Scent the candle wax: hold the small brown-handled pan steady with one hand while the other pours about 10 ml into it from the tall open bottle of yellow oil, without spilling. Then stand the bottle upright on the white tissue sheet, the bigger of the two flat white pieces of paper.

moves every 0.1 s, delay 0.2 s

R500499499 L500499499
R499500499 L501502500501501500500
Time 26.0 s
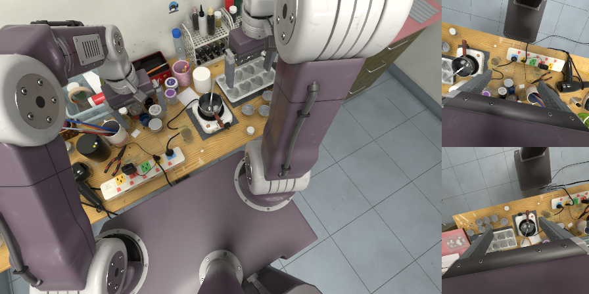C567 R522627358500600500413500452110e527535299 L446648339500600500412500452110e446548283

R498503500500501500492 L502508503503503500496
R496507501 L504516507507505500500
R494511503500501500492 L507524510510508500493
R492515504500502501500 L510527512513510501500
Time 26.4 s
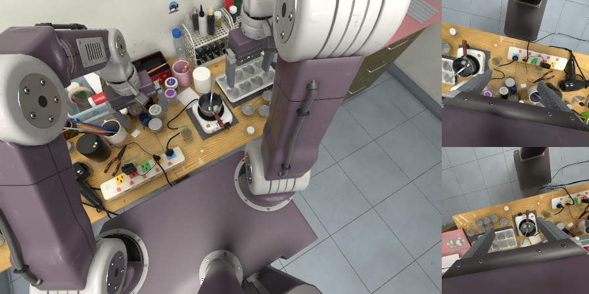C567 R521628358500600500412500452102e527535300 L446651340500600503411501454110e446548284

R489519505500503502491 L511528512514512501497
R486522505500502503500 L511525510515512501500
R484524505500502503490 L511523507515512501496
R483524504500503504500 L511519505515512502500
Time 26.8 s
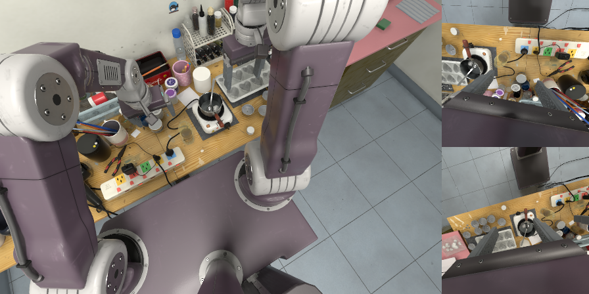C567 R517635361498600499411498455085e526536305 L451663345501598521405507470100e448550286

R483524503500503504491 L512515503515511502497
R484525501499503503500 L513511500515511502500
R485525500499503503491 L512507498515511503497
R487525500500503503500 L511504496515511503500
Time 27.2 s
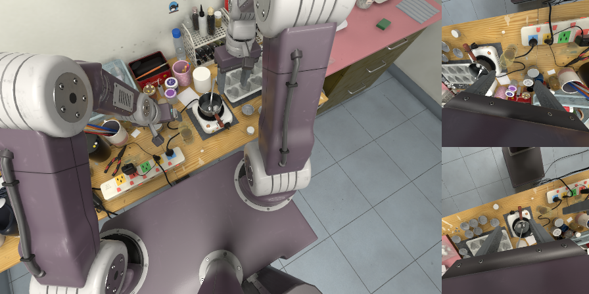C567 R510647363493600498409493459066e524539313 L456671348504591541401509488093e450553289

R488524499500504502495 L511500494515511503497
R489521498500504501500 L511496492514510503500
R491517497500503501500 L510493491514509503500
R494512497 L508492491512508502500
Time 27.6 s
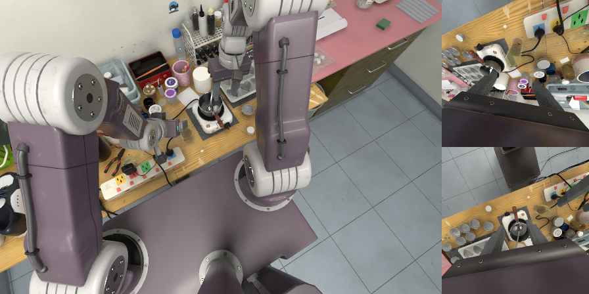C567 R505658363490599497407490464052e521543321 L461673346508580559400505506087e453555291

R497507498500501501500 L505493493508505502500
R498503498 L502495496505503501500
R499500499500500500497 L501498498502501500500
R500499499501500500497
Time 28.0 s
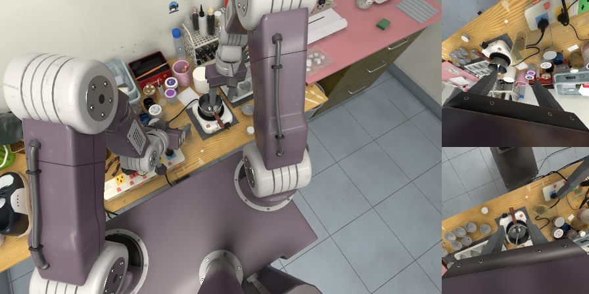C567 R503663363489599496407489466052e519546325 L464670343511571569401500516087e456558293

R500499499
hold
hold
hold
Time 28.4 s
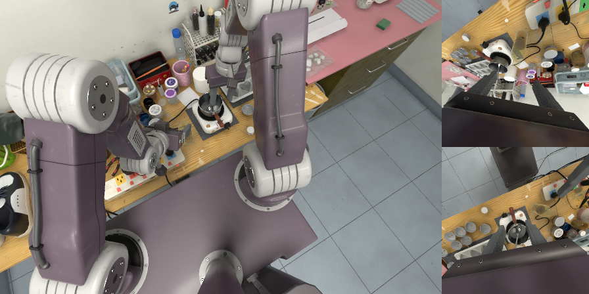C567 R503663363489599497407489466049e519546325 L464670343512571570401500517087e456558293

hold
R499499498
R499498498 L499499498
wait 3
R500502498 L500502499
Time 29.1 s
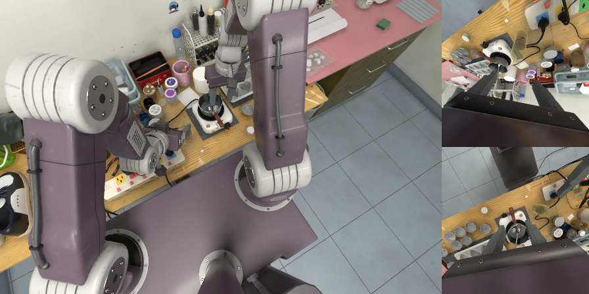C567 R502663362489599497407489466049e519546325 L464670343512571570401500517087e455558293

R500508498e500509501 L500508499e500508500
R500515499e501517500 L500515499e500516499
R500521499e500522501 L500522499e500522501
R500525499e499523504 L500525499e500526504
R499523499e500522503 L500522499e500523502
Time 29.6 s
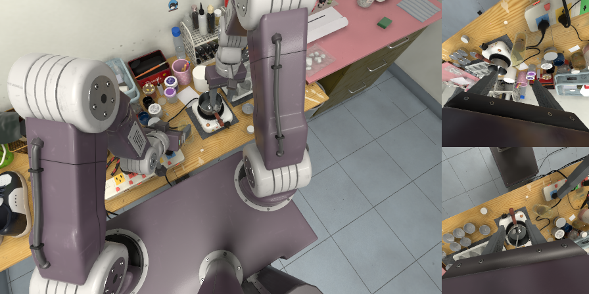C567 R501666362489599497407489466049e517550326 L462673343511571570401500516087e454562294

R499520499e500521501 L499520498e500521500
R500519499500500500500e500520500 L499520498e500520500
R500518498e501520500 L500519498e500520500
R500517499e501519499 L500518499e500519499
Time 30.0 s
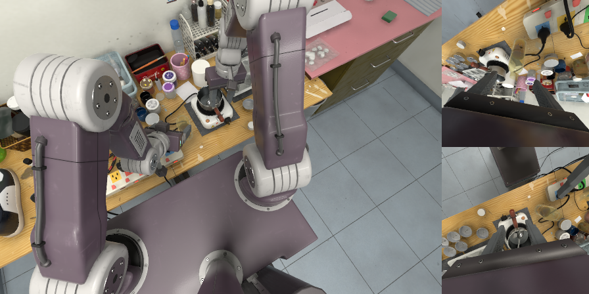C567 R496665362489599497407489465049e513547326 L458671342511571570401500515087e450559294

R500517499e501519498 L500517499e499517498
R500513499e501517496 L500512499e499513494
L500505498
hold
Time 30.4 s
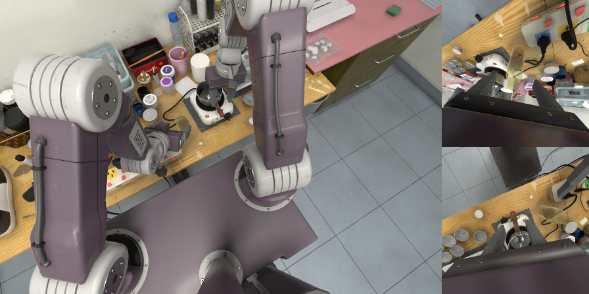C567 R500668361489599497407489466049e517550325 L462675342511571570401500516087e454563293

hold
hold
hold
R499504498 L500505504
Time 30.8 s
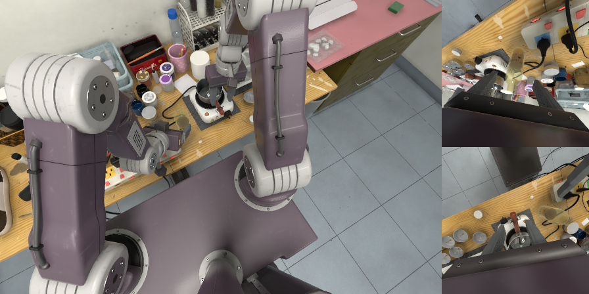C567 R500665366489599497407489466049e516548329 L461671346511571570401500516087e453560297

R499509498 L501510510
R498515498500499500500 L503516517
R497520499 L504521522
R497521499 L504523522500501500500
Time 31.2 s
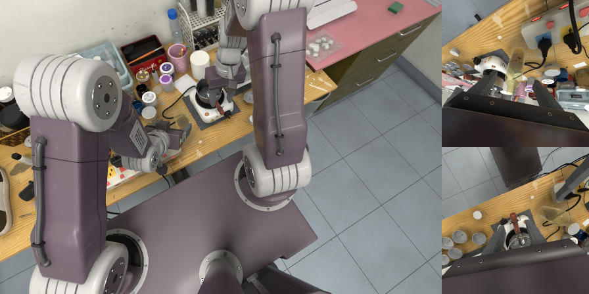C567 R499667366489599497407489465049e516549330 L461674349511570570401500516087e453562299

R498519498 L504521521
R498516497 L503518517
R498513497 L502514514
R499508498 L501510509
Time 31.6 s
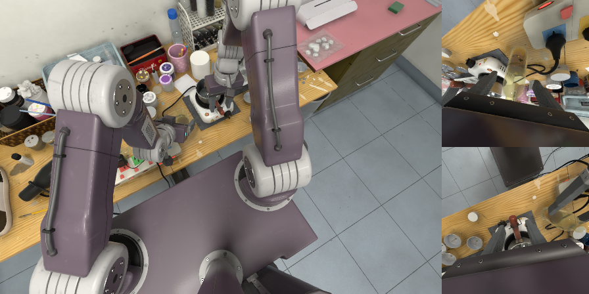C567 R498677366489599496407489465049e513555337 L463685359512571570401500517087e455574306

R499504499 L501506505
L500502502
R499500499
hold
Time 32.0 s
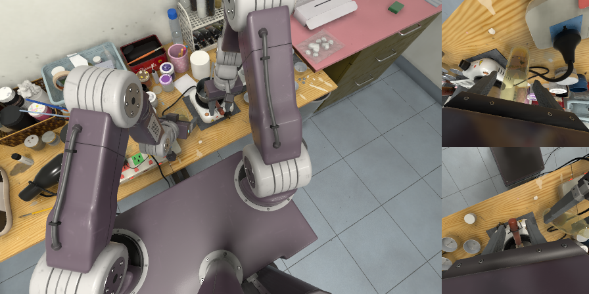C567 R498680365489599497407489465049e513556338 L464689363512571570401500517087e455577307

R500499499500500500460 L500499499500500500460
R500499499500500500460 L500499499500500500460
R500499499500500500460 L500499499500500500460
L500499498500500500460
R500499498500500500480 L500499499500500500490
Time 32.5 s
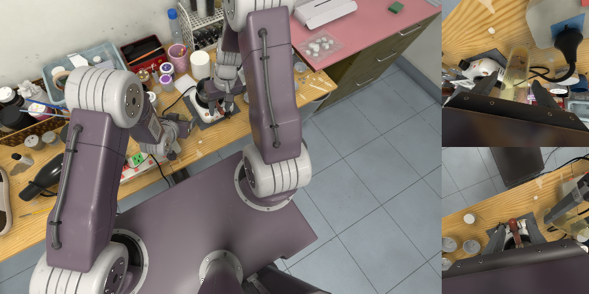C567 R498681366489599497407489465049e513557339 L464689364512571570401500517067e455578308

L500499499500500500490
L500499499500500500490
R499499499
hold
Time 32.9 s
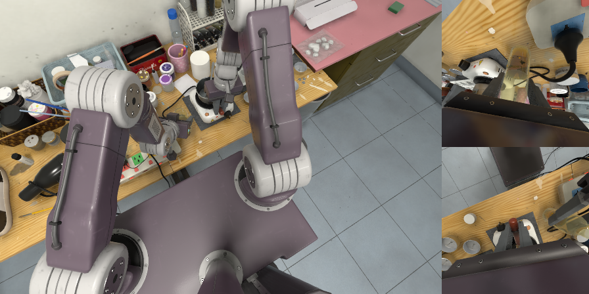C567 R498681365489599496407489465016e513557338 L464689364512571570401500517054e455577308

hold
hold
hold
L499493501
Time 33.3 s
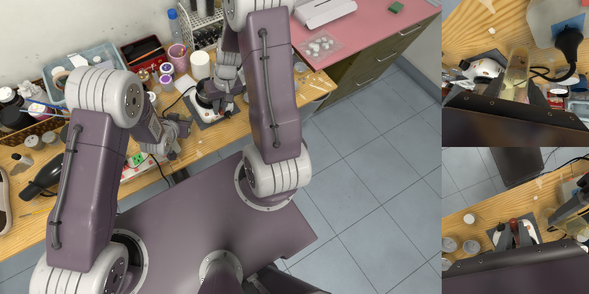C567 R498681365489599496407489465016e513557338 L464689364512571570401500517054e455577307

L500486505500501502500
L501481511500505506500
L502479515500509509500
L502479517500512511500
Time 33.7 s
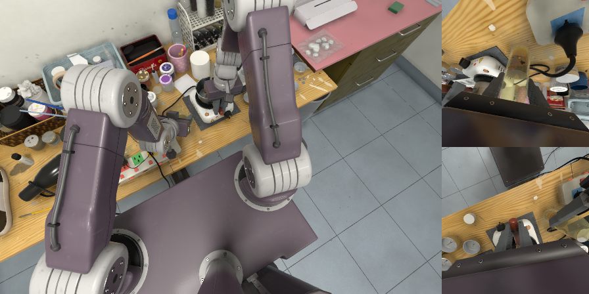C567 R498681365489599496407489465016e513557338 L464686365511571569402499517054e455575306

L502482517501513512500
L502484518501513512500
L502485518502513512500
L503485519503513512500
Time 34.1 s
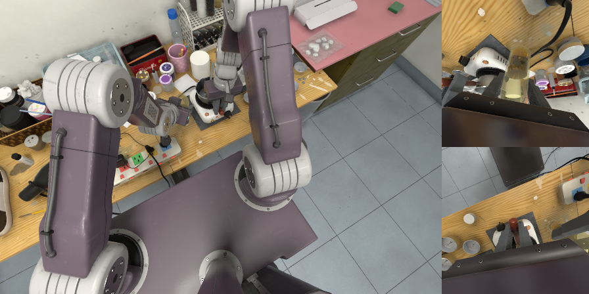C567 R498681365489599496407489465016e513557338 L465678372511573567407484533054e454569303

L503485519503513512500
L503486520503513512500
L503487520504512512500
L504489520505512512500
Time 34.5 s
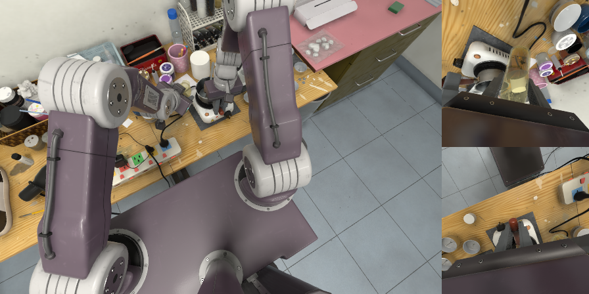C567 R498681365489599496407489465016e513557338 L467672381511573567420466550054e454568302

L504490520506512511500
L504491520506512511500
L503492520507512512500
L504494520508511513500
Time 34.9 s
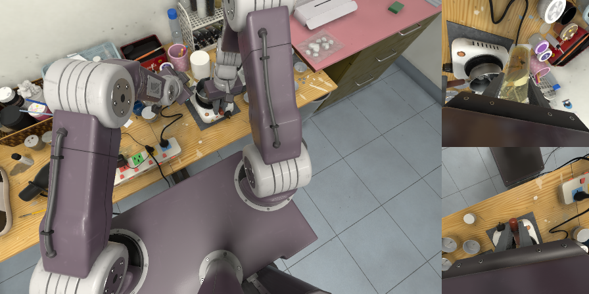C567 R498681365489599496407489465016e513557338 L468668390511571570438450561054e454570303

L504496519508510512500
L504497518509509512500
L504498517510509512500
L504501515511508513500
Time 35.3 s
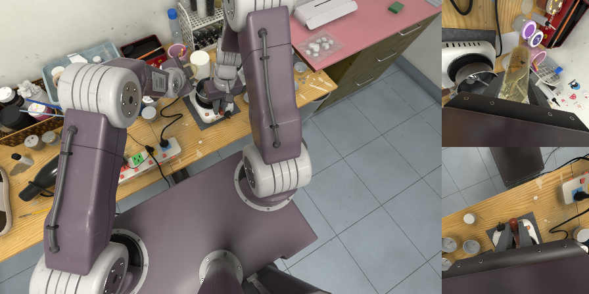C567 R498681365489599496407489465016e513557338 L470666400511566575460434564054e455575306

L504503513511507513500
L503504511512506512500
L503505509512506512500
L502505507512505512500
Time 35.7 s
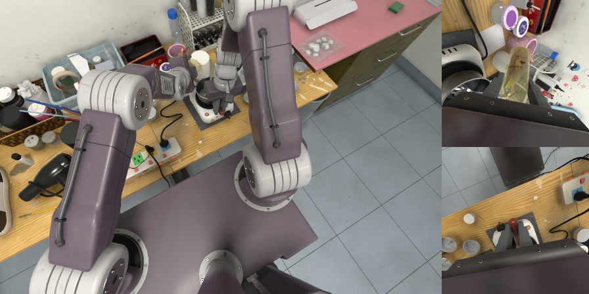C567 R498681365489599496407489465016e513557338 L472667408508554584484418555054e458584309

L501504504512504511500
L501503502510503509500
L500502500508502507500
L500501499506501505500
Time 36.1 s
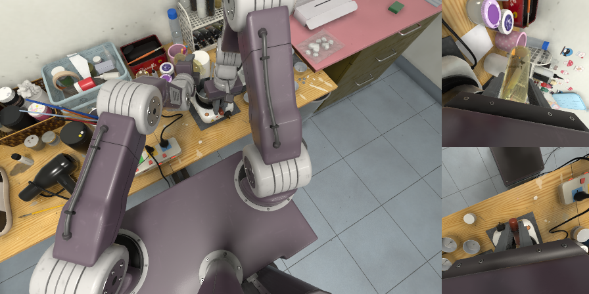C567 R498681365489599496407489465016e513557338 L473670411507542591501409542054e460591311

L500499499504501503500
hold
hold
hold
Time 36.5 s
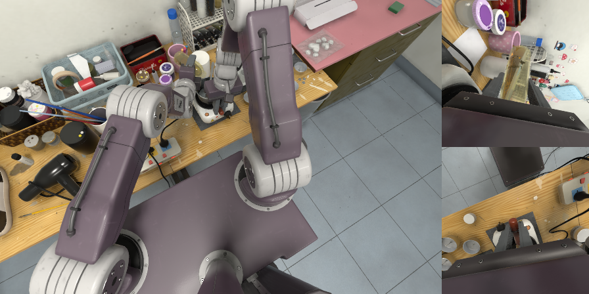C567 R498681365489599496407489465016e513557338 L473671412506534594509406533054e461595312

hold
hold
hold
hold
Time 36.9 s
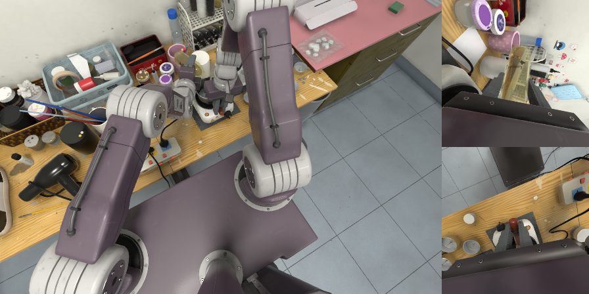C567 R498681365489599496407489465016e513557338 L473671412506534594509406533054e461595312

hold
hold
hold
hold
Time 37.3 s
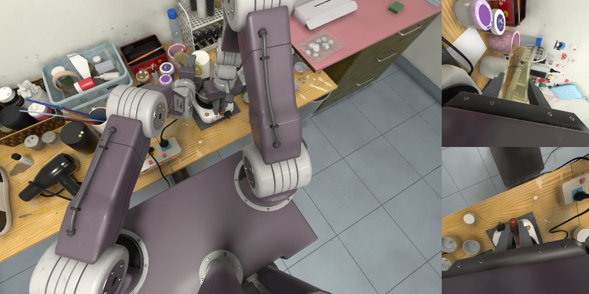C567 R498681365489599496407489465016e513557338 L473671412506534594509406533054e461595312

hold
L500497498501500501500
L500497498501500502500
L499497499503500502500
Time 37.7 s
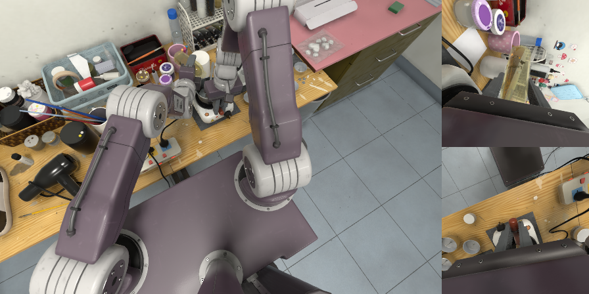C567 R498681365489599496407489465016e513557338 L473671412506534594509406533054e461595312

L499496499504500503500
L499495499504500504500
L500495499504500503500
L500497498503500502500
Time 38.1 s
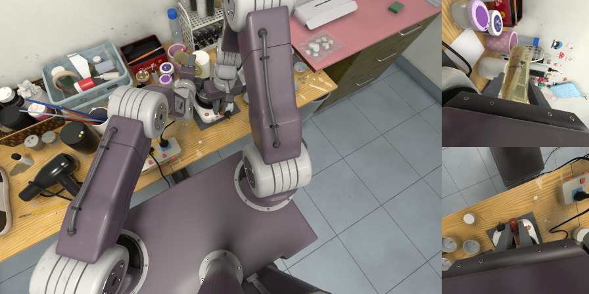C567 R498681365489599496407489465016e513557338 L473670412505531595513405530054e461596312

L500497498502500502500
hold
L499498499
hold
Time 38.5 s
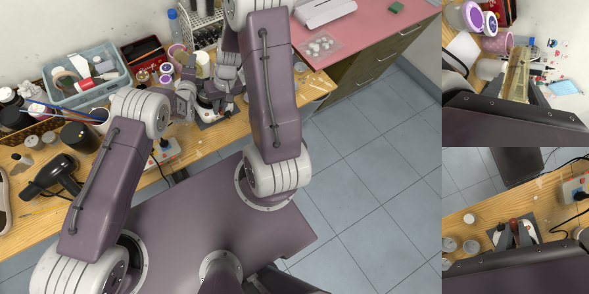C567 R498681365489599496407489465016e513557338 L473669412504527596516405526054e462597312

hold
hold
hold
hold
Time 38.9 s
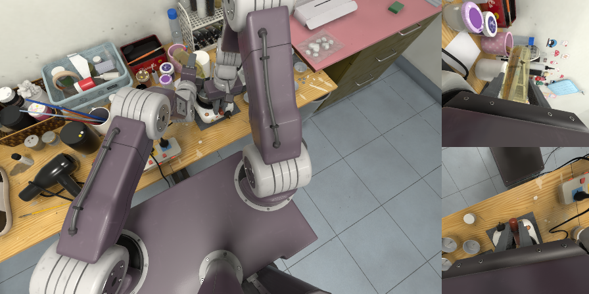C567 R498681365489599496407489465016e513557338 L473669412504527596517405526054e462597312

hold
hold
hold
hold
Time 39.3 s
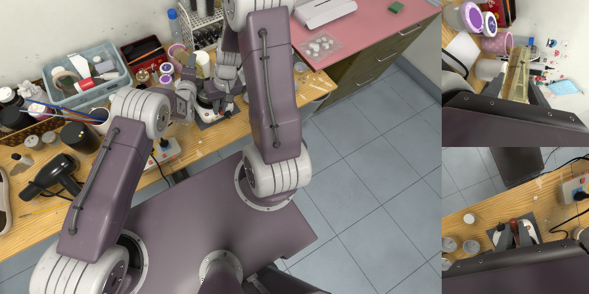C567 R498681365489599496407489465016e513557338 L473669412504527596517405526054e462597312

hold
hold
hold
hold
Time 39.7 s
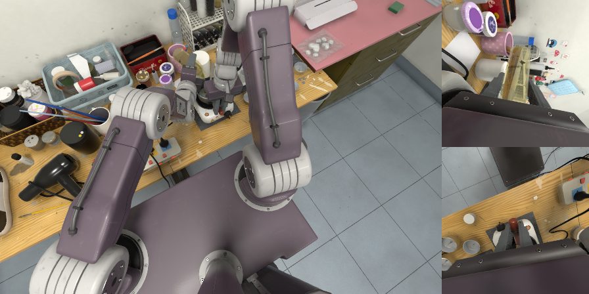C567 R498681365489599496407489465016e513557338 L473669412504527596517405526054e462597312

hold
hold
hold
hold
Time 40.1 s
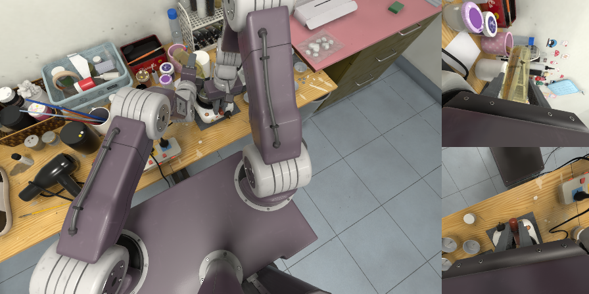C567 R498681365489599496407489465016e513557338 L473669412504527596517405526054e462597312

hold
hold
hold
hold
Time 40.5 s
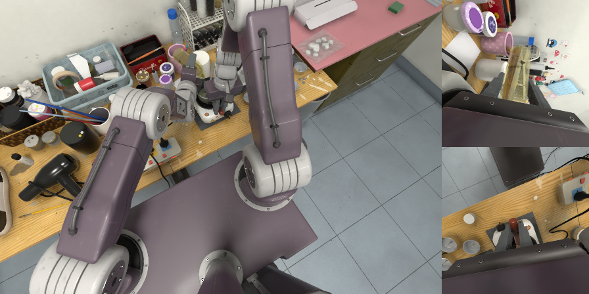C567 R498681365489599496407489465016e513557338 L473669412504527596517405526054e462597312

hold
hold
hold
hold
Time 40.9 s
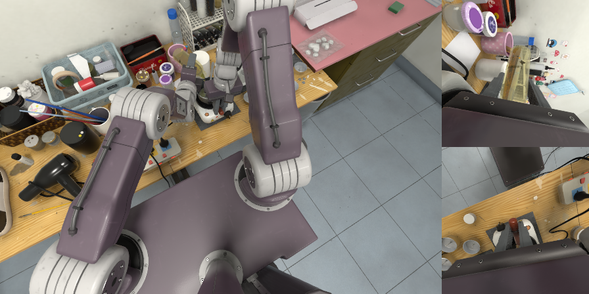C567 R498681365489599496407489465016e513557338 L473669412504527596517405526054e462597312

hold
hold
hold
hold
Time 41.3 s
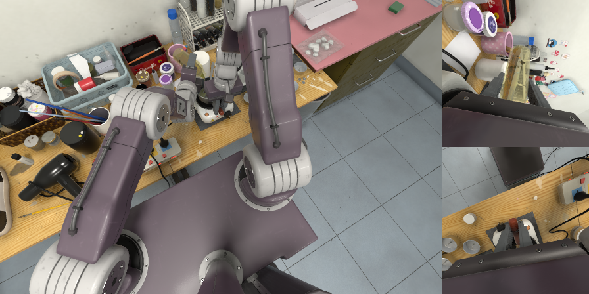C567 R498681365489599496407489465016e513557338 L473669412504527596517405526054e462597312

hold
hold
hold
hold
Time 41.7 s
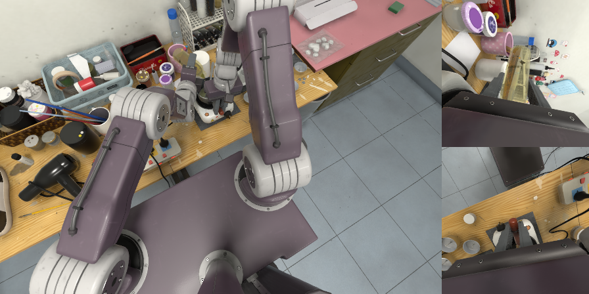C567 R498681365489599496407489465016e513557338 L473669412504527596517405526054e462597312

hold
hold
hold
hold
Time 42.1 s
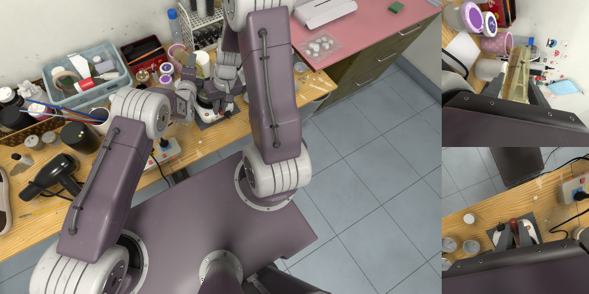C567 R498681365489599496407489465016e513557338 L473669412504527596517405526054e462597312

hold
hold
L500502498497500496500
L500504498493499493500
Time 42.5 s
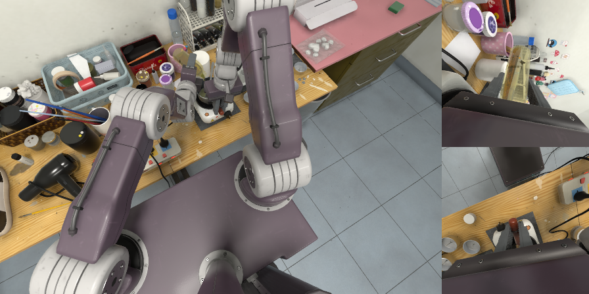C567 R498681365489599496407489465016e513557338 L473669412504527596517405526054e462597312

L499500498489498490500
L499495497487497488500
L499493496487497488500
R500499499500500500534 L499493496487497488500
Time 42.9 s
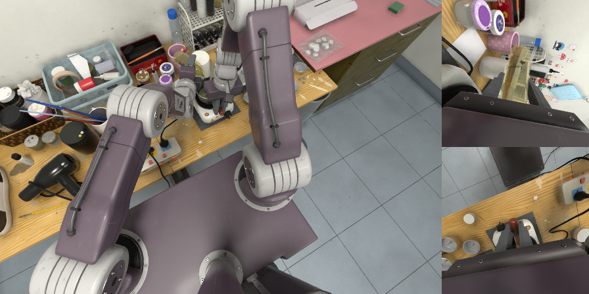C567 R498681365489599496407489465016e513557338 L473670411505536593507407535054e461594311

L497494496488496487500
L496495496488494487500
L496497497489493487500
L496497498490493487500
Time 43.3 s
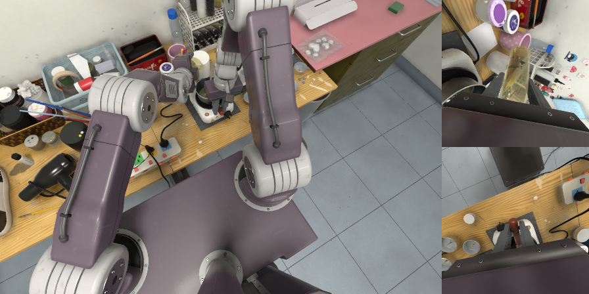C567 R498681365489599496407489465050e513557338 L472668410509554584485418555054e457584310

L495500498490492487500
R500498498 L494500499491490488500
R501493499 L494501501492488488500
R502485499 L494502501493488488500
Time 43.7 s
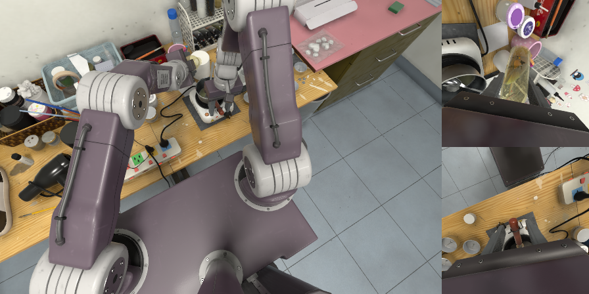C567 R498681365489599496407489465050e513557338 L470667410511565575463433564054e455583310

R506473499 L494504501494488489500
R510462499 L494504502495487489500
R515456499 L494505503496486488500
R519455498 L494506503496486488500
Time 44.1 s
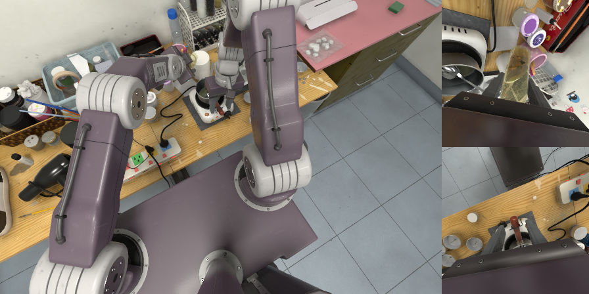C567 R499674365489599497407489465050e515553334 L468669411510570570443446562054e454585310

R523456498 L494507504497487487500
R525457497 L493508505497488487500
R526460497 L493509506497490486500
R525464497 L494509506498490485500
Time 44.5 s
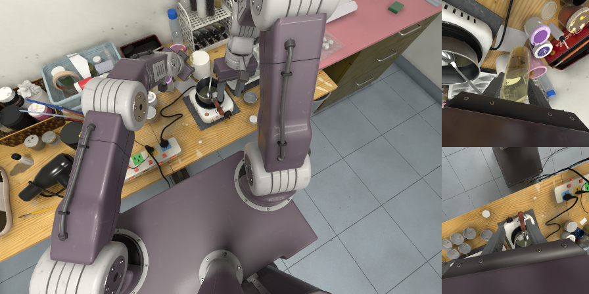C567 R507655365489599497407488465050e521543322 L466672413510573568422463551054e453590312

R519473497 L495510507499490484500
R512483498 L495512507499491484500
R506492499 L495516507500494486500
L495519506500497489500
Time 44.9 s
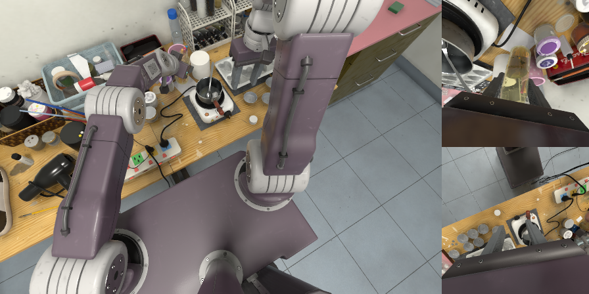C567 R517641365489599497407488465050e526539312 L463677416516573566409484539054e449598314

L497518503500499494500
L499514501
L500509499
L500505498
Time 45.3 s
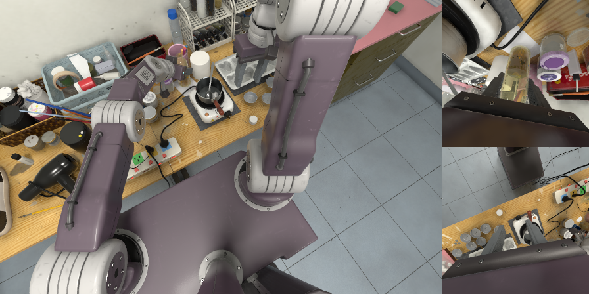C567 R519639365489599496407489465050e526539312 L462685419523571567406500533054e445611314

R500499498
hold
hold
hold
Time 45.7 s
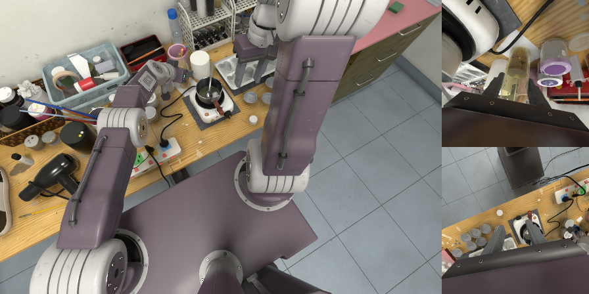C567 R519639365489599496407489465050e526539312 L462688419523571567406499533054e445616314

hold
hold
hold
hold
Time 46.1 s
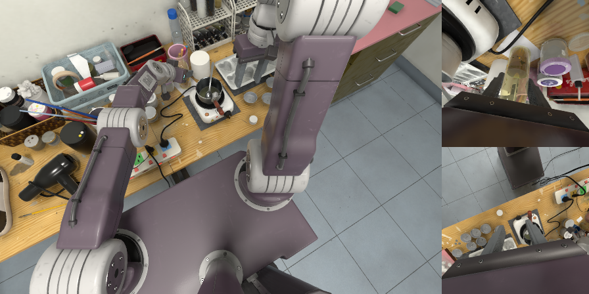C567 R519639365489599496407489465050e526539312 L462688419523571567406499533054e445616314

hold
hold
hold
hold
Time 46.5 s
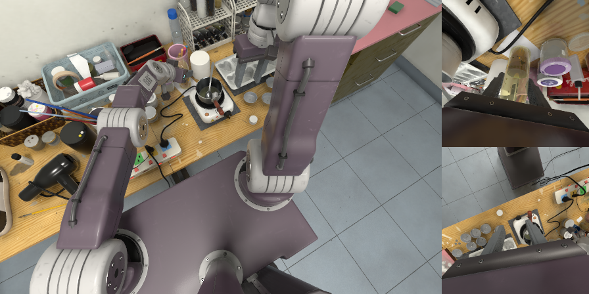C567 R519639365489599496407489465050e526539312 L462688419523571567406499533054e445616314

hold
hold
hold
L500499499500499499515
